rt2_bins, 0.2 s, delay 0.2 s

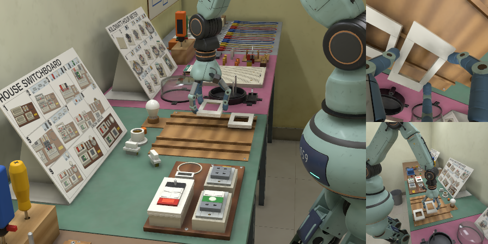R 251 -351 64, 0 -1 -100, 91 -42 1, 85, tips 0 -59 147, 39 25 146, -39 23 146. Base. Camera 613 1020 611, -19 -90 -39, -98 22 -3

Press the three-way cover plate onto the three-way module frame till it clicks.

0 140 172 130 128 128 128 130 128 128 128 128 128 128 128 128 128 128 128 128
